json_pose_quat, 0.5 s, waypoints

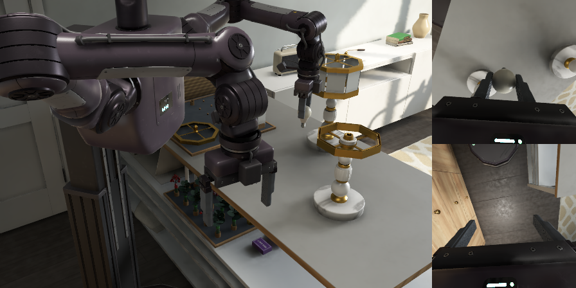R 385 -280 1119, -1 0 -100, 69 72 0, 110. L 414 437 1001, 0 1 -100, 19 98 1, 42. Base. Camera 544 -890 1594, -27 83 -48, 95 31 -1
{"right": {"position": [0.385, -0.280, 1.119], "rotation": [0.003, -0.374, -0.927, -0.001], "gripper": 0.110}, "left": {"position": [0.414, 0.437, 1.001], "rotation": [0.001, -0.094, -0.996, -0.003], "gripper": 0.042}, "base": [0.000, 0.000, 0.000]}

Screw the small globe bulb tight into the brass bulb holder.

{"right": {"position": [0.382, -0.278, 1.121], "rotation": [0.002, -0.371, -0.929, 0.000]}, "left": {"position": [0.412, 0.438, 1.002], "rotation": [-0.003, -0.095, -0.996, -0.002], "gripper": 0.032}, "base": [0.024, -0.020, 0.001]}
